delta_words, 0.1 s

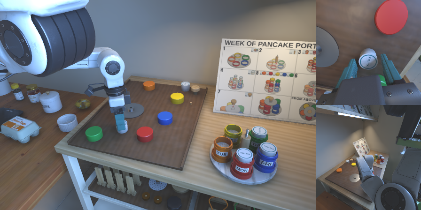R -159 478 649, 0 100 0, 19 0 -98, 56. Base. Camera 531, -3 54 84, 100 5 0

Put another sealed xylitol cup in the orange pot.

R right 1 down 5 away 1 tipaway 0 B500500500
